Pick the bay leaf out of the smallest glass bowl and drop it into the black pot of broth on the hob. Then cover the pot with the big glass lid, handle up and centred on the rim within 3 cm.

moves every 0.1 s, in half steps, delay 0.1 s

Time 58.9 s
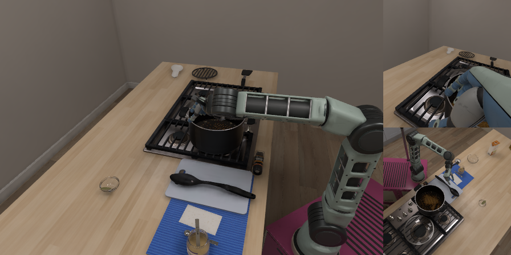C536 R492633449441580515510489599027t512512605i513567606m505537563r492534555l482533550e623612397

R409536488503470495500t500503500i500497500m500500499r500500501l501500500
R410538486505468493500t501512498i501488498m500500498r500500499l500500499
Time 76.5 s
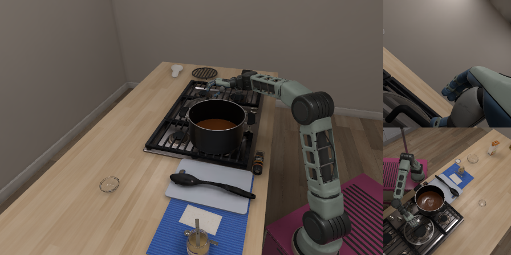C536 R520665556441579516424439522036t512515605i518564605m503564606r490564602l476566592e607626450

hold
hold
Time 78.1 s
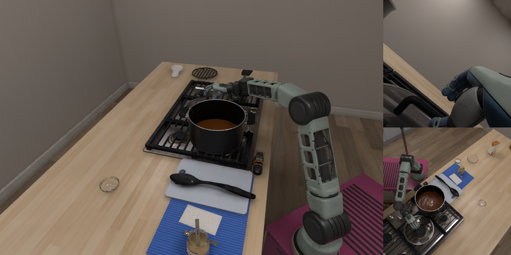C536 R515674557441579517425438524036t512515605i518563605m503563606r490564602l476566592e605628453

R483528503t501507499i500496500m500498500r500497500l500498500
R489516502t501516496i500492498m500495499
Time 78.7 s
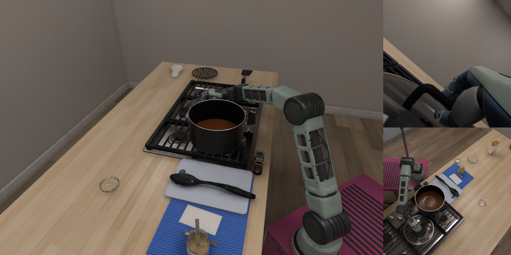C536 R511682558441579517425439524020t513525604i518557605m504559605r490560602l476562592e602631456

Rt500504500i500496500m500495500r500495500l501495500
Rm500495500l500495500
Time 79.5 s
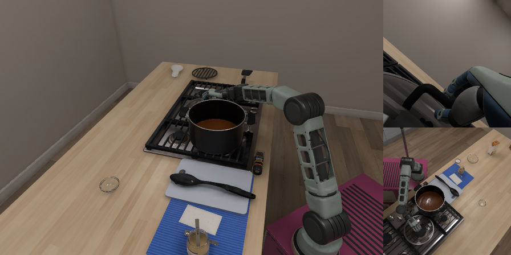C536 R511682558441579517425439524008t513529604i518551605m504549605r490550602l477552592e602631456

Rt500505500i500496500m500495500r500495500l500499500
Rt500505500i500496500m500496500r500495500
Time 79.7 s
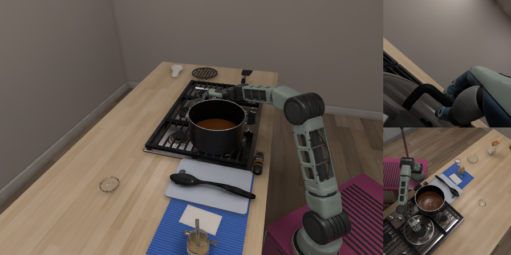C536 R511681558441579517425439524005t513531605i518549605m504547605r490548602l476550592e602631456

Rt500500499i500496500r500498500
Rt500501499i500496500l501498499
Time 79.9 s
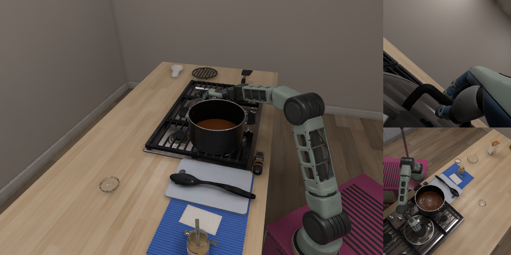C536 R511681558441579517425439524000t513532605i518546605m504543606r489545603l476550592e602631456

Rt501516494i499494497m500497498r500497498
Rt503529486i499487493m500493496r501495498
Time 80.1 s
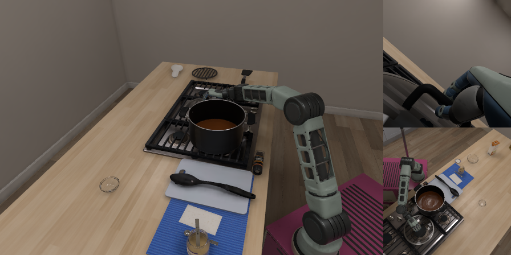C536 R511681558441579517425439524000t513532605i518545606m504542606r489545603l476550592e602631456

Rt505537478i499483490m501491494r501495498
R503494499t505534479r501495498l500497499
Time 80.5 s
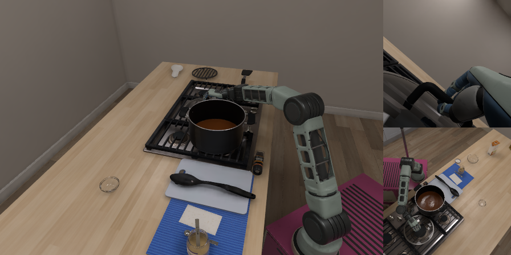C536 R511682558441579517425439524000t513537603i517544604m502539603r490542602l477549592e602631457

R502448508i500481490
R501438513
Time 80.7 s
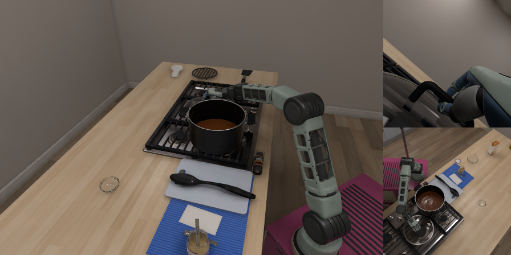C536 R511679559441579517425439524000t513538603i517545604m502538602r490540601l477548591e602631456

R501434513i499481490
R502444508r500499500
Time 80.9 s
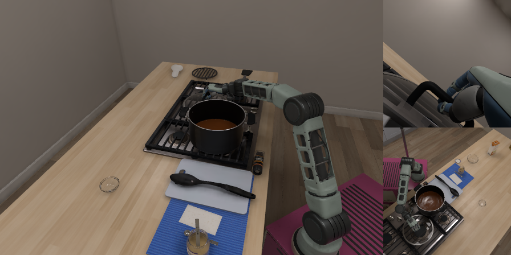C536 R510673561441579517425439524000t513538603i517544604m503538602r490540601l476548591e602631456

R502468504
R503486499
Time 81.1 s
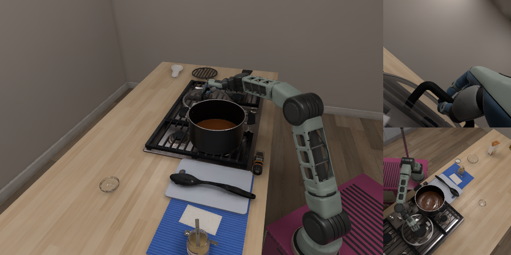C536 R510667562441579517425439524000t513538603i517544604m503538602r490540601l476548591e601631456

Rr500498499
hold
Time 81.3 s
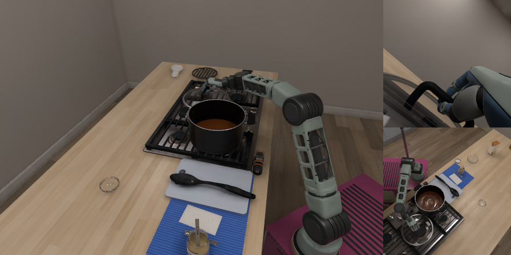C536 R510667562441579517425439524000t513538603i517544604m503538602r490540601l476548591e601631456

hold
hold
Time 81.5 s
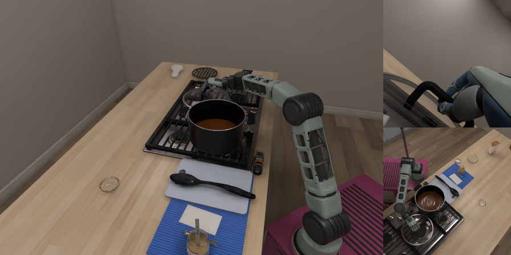C536 R510666562441579517425439524000t513538603i517544604m503538602r489540601l476548591e601631456

hold
Rt504530482r501499500
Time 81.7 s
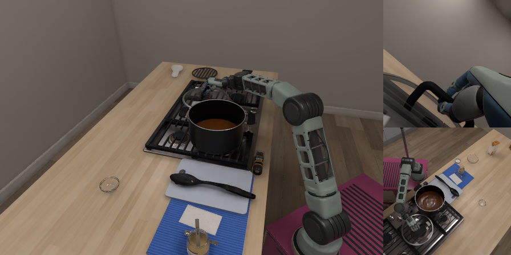C536 R510666562441579517425438524000t513538603i517544604m503538602r489540601l476548591e601631456

hold
hold
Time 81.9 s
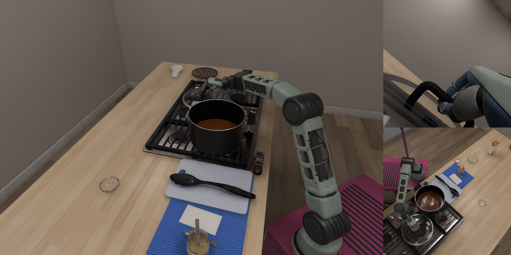C536 R510666562441579517425438524000t513538603i517544604m503538602r490540601l476548591e601631456

Rr500498499
hold
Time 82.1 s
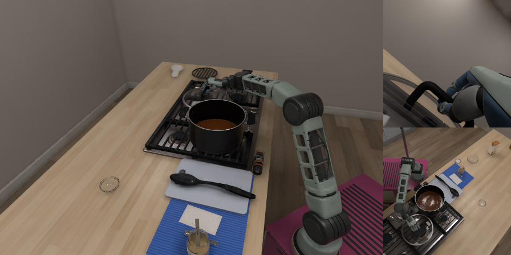C536 R510666562441579517425438524000t513538603i517544604m503538602r490540601l476548591e601631456

Rm502496498l499498500
hold
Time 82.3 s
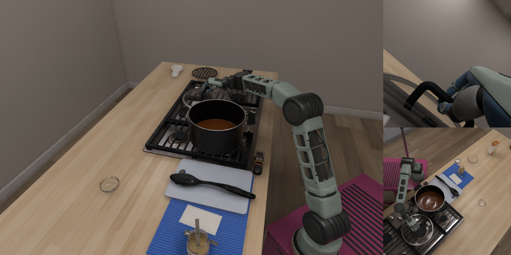C536 R510666562441579517425438524000t513538603i517544604m503538602r490540601l476548591e601631456

Rm501495497l500498500
Rl501497500
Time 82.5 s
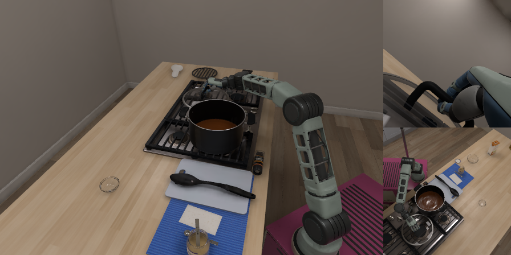C536 R510666562441579517425438524000t513538603i517544604m505538603r490540601l476547591e601631456

hold
Rr500499500
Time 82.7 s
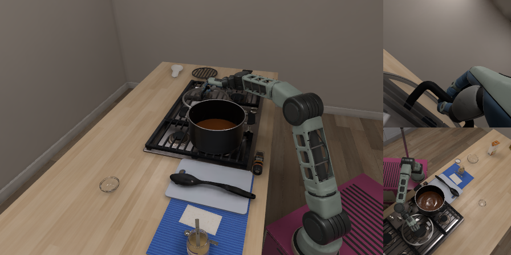C536 R510666562441579517425438524000t513538603i517545604m504538603r490540601l476547592e601631456

R503482499i499480489l500497499
R503462499
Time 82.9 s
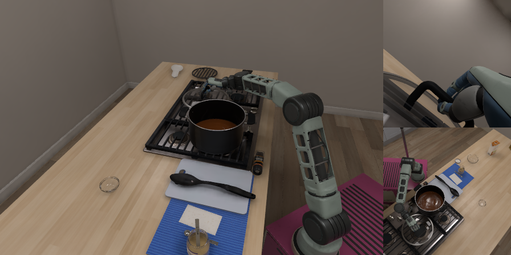C536 R510666562441579517425438524000t513538603i517545604m503538602r490540601l476546592e601631456

R504442498t503529482m501495497
R504426498
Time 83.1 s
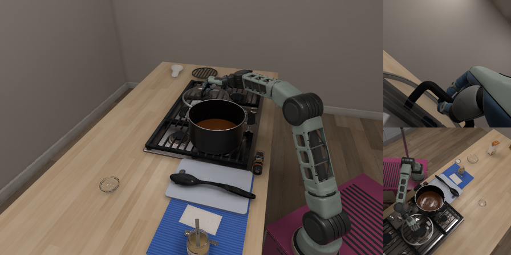C536 R510663562441579517425438524000t513538603i517544604m503537602r489539601l476545592e601631456

R505410496i499481490r501497499l501498500
R506400492499498502500
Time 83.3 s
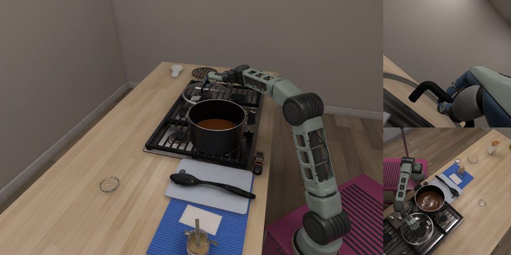C536 R510656562441579517425439524000t513538603i517544604m503537602r490539601l476545591e601631455

R507410466
R514432434502498501500l501497499
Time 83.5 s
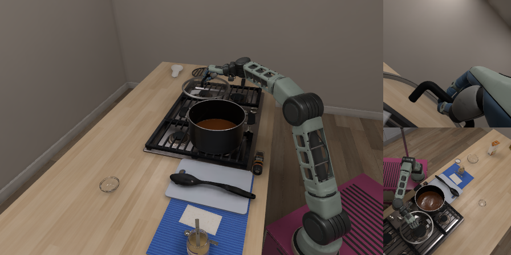C536 R510646561440579516425438524000t513538603i517544604m503537602r490538601l476545592e601630455

R518458408502498501500
R519484399499498502500
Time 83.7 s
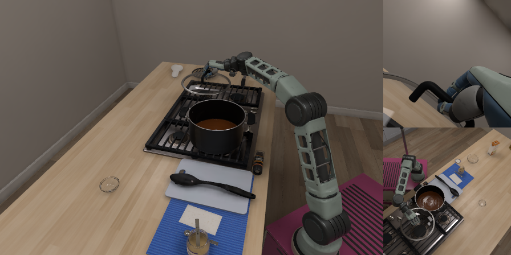C536 R511638554440578516425438523000t513538603i517544604m503537602r490538601l476545592e603627449

R518498396t502529483
R520500394500498500500
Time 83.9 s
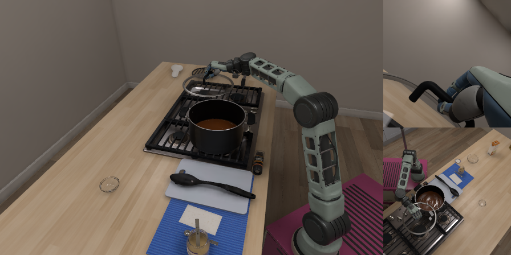C536 R513637544439578515425438523000t513538603i517544604m504537602r490538601l476544592e607622439

R520500394500496500500
R520500394
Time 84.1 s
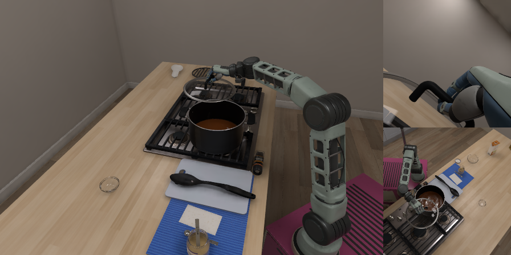C536 R514638535439578515425437523000t513538603i517544604m504537602r490538601l476544592e611617429

R518500396
R520498394500498500500r500498499
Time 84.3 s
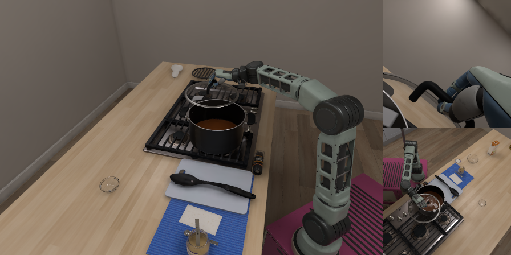C536 R516638520439578514425437522000t513537603i517544604m504537602r490538601l476544592e615615419

R519500402m501495497
R516506409
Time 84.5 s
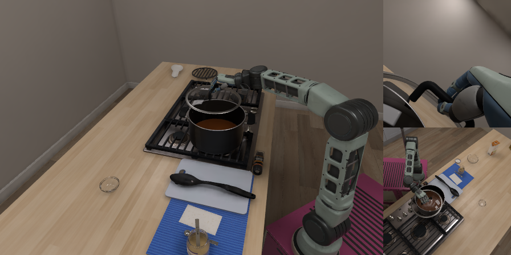C536 R518639509439578514425437521000t513537603i517544604m504537602r490538601l476544592e620613409

R512518430
R510532458m501495497
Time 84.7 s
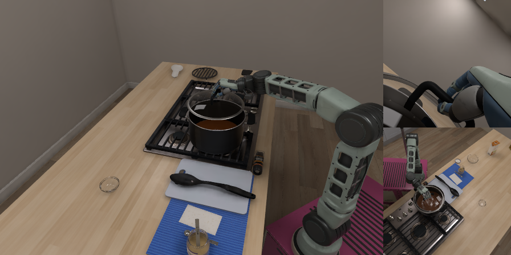C536 R520640499439578514425437521000t513537603i517544604m503537602r490537601l476544592e624612401

R506534477t502529483
R506526492
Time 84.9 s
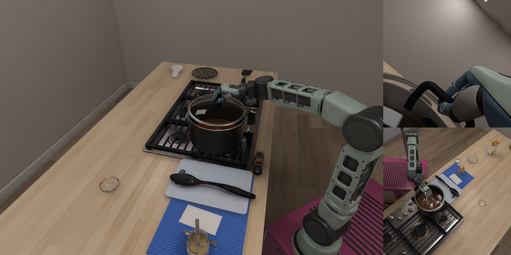C536 R520643495439578514425437521000t513537603i517544604m503537602r490537601l476544591e626612398

R504514498m500496498
Rt501529483m499497498
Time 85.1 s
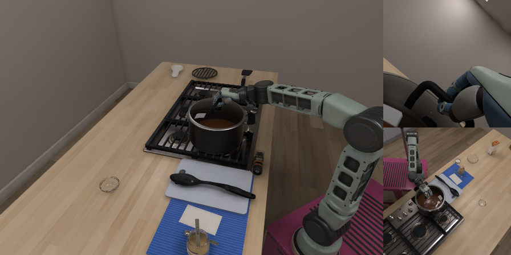C536 R521648493439578514425437521000t514537603i517544604m505537602r490537601l476544591e626612397

Rt500529483l501498500
hold
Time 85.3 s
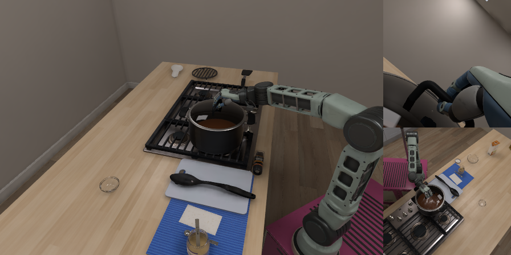C536 R521648493439578514425437521000t514537603i517544604m505537602r490537601l476543591e626612397

Rt501528484m500495497l502498499
Rm501494496l502497499
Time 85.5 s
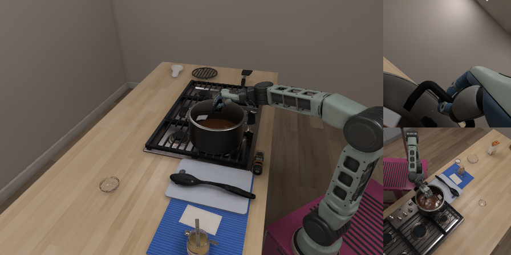C536 R521648493439578514425437521000t513538603i517544604m504537602r490537601l476543592e626612398

Rm501495497
Rm499497498l501498499
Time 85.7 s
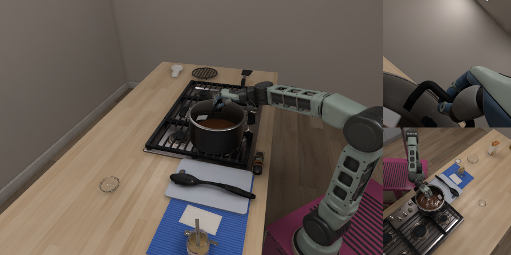C536 R521648493439578514425437521000t513538603i517544604m505537602r490537601l476543592e626612398

Rm500496497
Ri499480490m501494496
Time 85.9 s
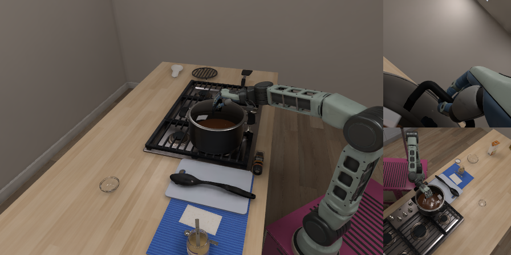C536 R521648493439578514425437521000t513538603i517544604m503536602r490537601l476543592e626612398

Rm501495496
Rt500528484m500497498
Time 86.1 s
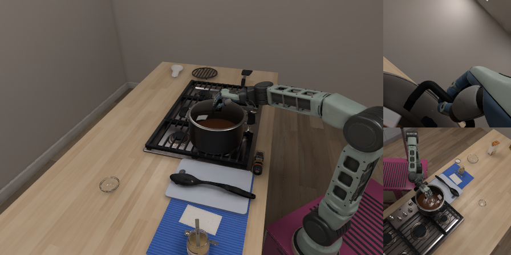C536 R521648493439578514425437521000t513538603i517544604m504536602r490537601l476543591e626612398

hold
hold
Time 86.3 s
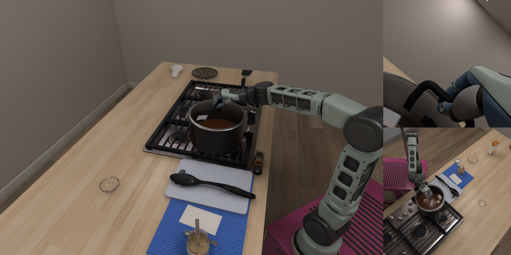C536 R521648493439578514425437521000t513538603i517545605m504536602r490537601l476543591e626612398

Ri498480489m499498499
hold
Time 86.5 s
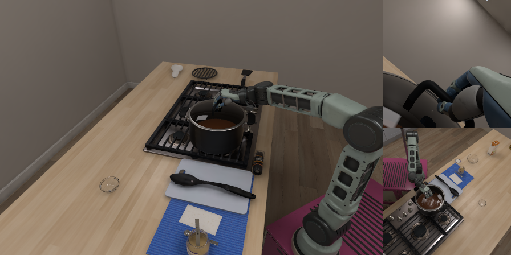C536 R521648493439578514425437521000t514538603i518545605m505537602r490537600l477543591e626612398

Rt499527484
Rm500496497
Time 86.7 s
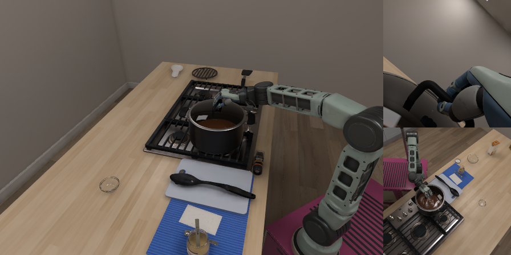C536 R521648493439578514425437521000t514538603i518544604m505537602r490537600l477543591e626612398

R503500499t499522488i498484492m500497498
Rt499509497i499494498m500499500l500499500
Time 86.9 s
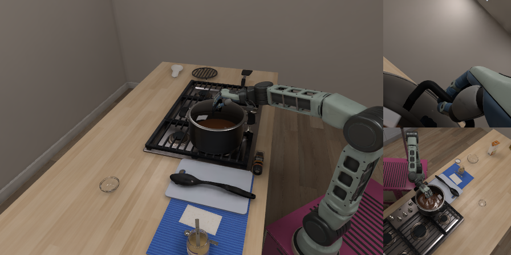C536 R521648493439578514425437521000t513538603i518544604m504537602r490537600l477543591e626612398

Rt500499500i500501500m500501500r500501500l500501500
Rt500498500i500501500m500502500r500502500l500502500
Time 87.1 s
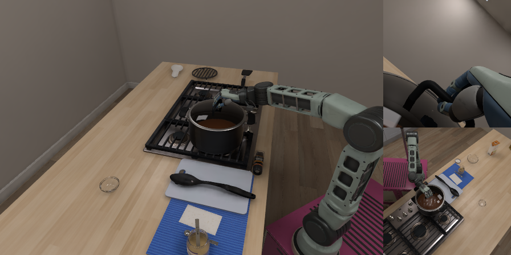C536 R521648493439578514425437521000t514538603i518545605m504537602r490537600l476543591e626612398

Rt500497499i500502499m500504500r499504500l500503500
Rt499496500i500503500m501505501r500505500l500504500
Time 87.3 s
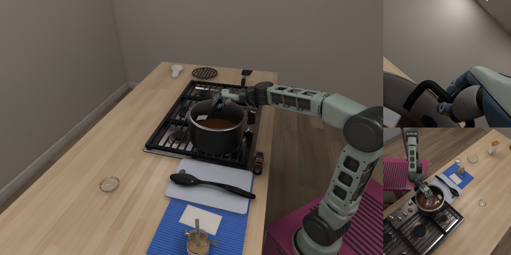C536 R521648493439578514425437521000t514537603i518547605m504537602r490538600l477544591e626612398

Rt499487501i500512500m501516503r499518502l499511500
Rt498483502i500515501m500519503r500520502l499515500
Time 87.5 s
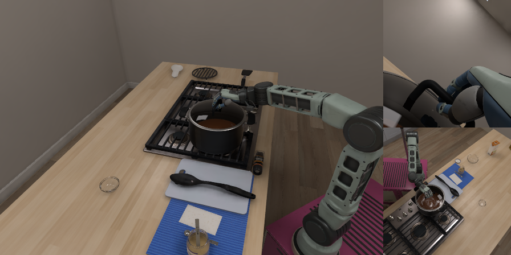C536 R521649493439578514425437521000t514536603i518548604m504539602r489540600l477546592e626612398

Rt499485501i500511500m499514502
Rm499511501r500509500l500509500
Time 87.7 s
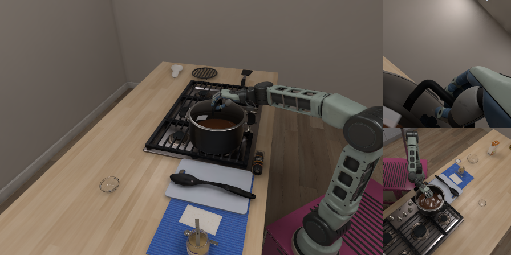C536 R521649493439578514425437521014t513527604i518557605m505550604r489553602l476554592e626612398

Rt500493501m499506501r500504500l501505500
Rt500492501
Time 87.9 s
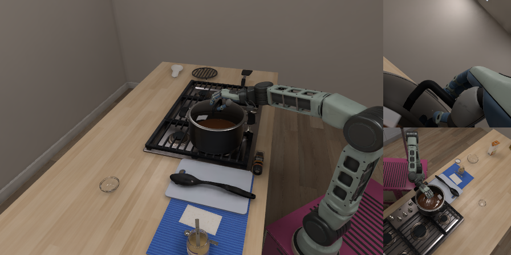C536 R521648493439578514425437521024t513523604i518561605m504557605r489560602l476561592e626612398

Rt499492501
Rt499491501
